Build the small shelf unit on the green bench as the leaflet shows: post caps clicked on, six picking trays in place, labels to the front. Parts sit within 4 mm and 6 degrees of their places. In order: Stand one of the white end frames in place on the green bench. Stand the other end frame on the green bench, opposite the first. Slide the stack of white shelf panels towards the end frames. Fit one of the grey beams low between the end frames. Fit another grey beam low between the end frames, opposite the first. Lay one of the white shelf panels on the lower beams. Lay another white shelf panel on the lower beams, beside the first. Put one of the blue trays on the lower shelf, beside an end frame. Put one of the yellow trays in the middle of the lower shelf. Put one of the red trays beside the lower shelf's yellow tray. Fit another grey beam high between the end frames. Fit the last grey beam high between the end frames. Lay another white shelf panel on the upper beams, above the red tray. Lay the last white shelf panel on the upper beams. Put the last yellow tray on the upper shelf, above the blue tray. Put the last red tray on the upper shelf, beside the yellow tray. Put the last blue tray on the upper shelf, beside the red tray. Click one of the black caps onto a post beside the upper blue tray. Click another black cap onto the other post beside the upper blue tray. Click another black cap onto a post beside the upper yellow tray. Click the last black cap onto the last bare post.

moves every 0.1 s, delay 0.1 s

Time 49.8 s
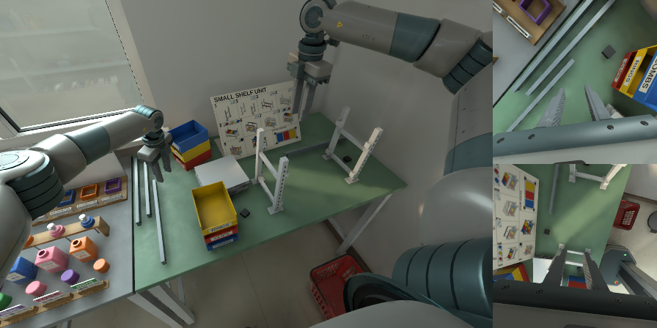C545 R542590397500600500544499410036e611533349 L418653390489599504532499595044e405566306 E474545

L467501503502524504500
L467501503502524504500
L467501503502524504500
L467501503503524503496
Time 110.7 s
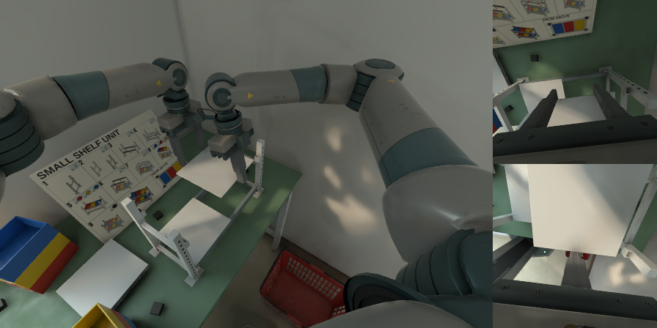C545 R498622354517598489554500584000e572554366 L456623381505600496553501585080e411545310 E474545

R499549509 L514551502499502498500
R499547509 L514548502
R499544510 L513546503
R500542510 L513544502
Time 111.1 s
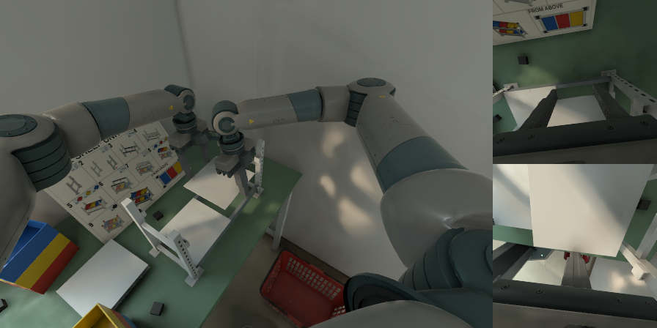C545 R500639357517598489554500584000e572563365 L458640383505600496553501585080e417556311 E474545

R499537510e499516498 L513539502
R499530509e499513498 L512532500
R497519507 L510521498
L509511496
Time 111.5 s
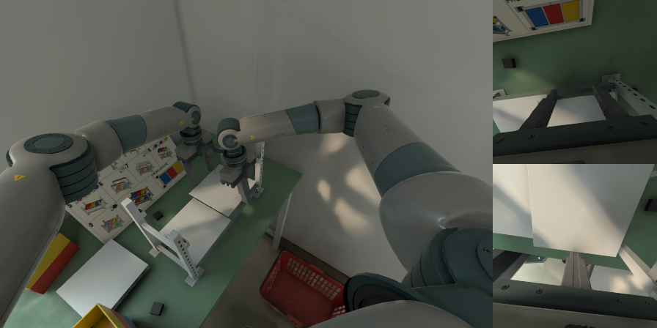C545 R501651359517598489554500584000e573567364 L459651385505600496553501585080e422562312 E474545

hold
hold
hold
R495498506 L511500497
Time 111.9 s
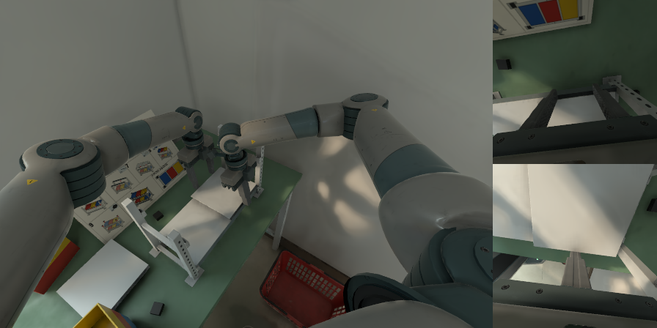C545 R501654359517598489554500584000e573569364 L460654386505600496553501585080e423564312 E474545

R496499510 L513501499
R497501511 L514503500
R497503510 L514505499
R495505507 L513508496499501497500
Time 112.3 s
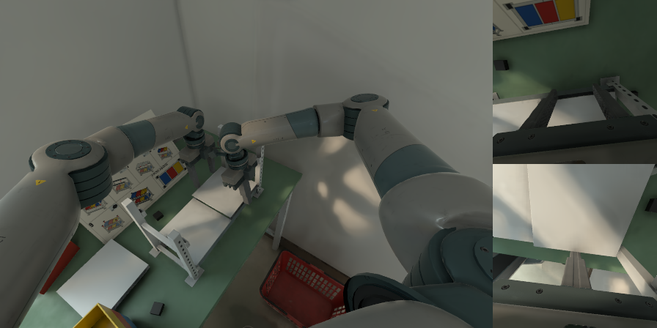C545 R502655361517598489554500584000e573569364 L461655387505600496553501585080e427566313 E474545

R494505505 L511508494
R493503504 L510506493
hold
hold
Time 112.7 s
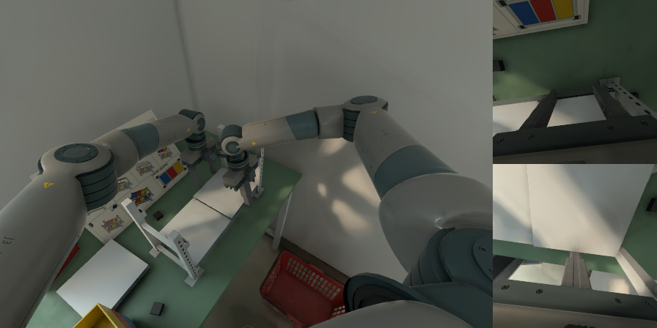C545 R503657361517598489554500584000e573570363 L461658388505600497553500585080e428567312 E474545

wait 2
R494497502 L508499494
R496496501 L506499495
R498496500 L504499496
R500496499 L502498497
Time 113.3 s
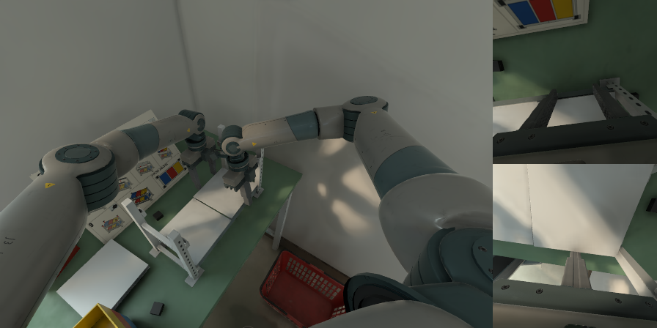C545 R503657361517598489554500584000e574570363 L461658388505600497553500585080e428568312 E474545

R501494498 L500495498
R502493497 L498493499
R502493497
R502496497 L497495499
